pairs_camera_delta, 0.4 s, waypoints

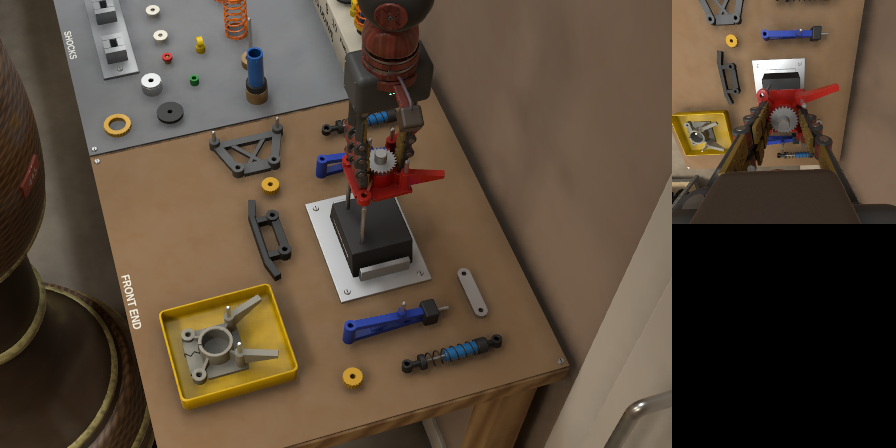R 56 -81 1300, -2 58 82, 95 -24 19, 42. Camera 1191, 2 -58 -82

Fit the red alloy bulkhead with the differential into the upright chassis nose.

position x=+0 y=+7 z=+7 rotation rx=-0.3 ry=-0.1 rz=+0.1 grip=-8
